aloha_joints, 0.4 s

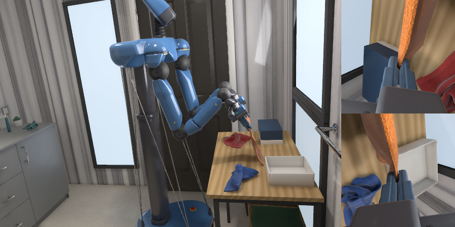R joints -11 8 127 -3 -101 -86, 535 -139 227, 55 6 -83, 83 8 55, 4. L joints -24 8 126 -17 -103 -68, 513 87 226, 55 5 -83, -83 -8 -56, 4. Torso joints 708. Base. Camera 639 -1604 712, -34 91 -25, 94 32 -11
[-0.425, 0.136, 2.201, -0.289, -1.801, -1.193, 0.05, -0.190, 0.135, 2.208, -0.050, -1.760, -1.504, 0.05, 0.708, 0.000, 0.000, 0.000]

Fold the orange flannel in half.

[-0.484, 0.023, 2.266, -0.279, -1.851, -1.123, 0.04, -0.202, 0.005, 2.290, -0.053, -1.797, -1.494, 0.04, 0.708, 0.000, 0.000, 0.000]
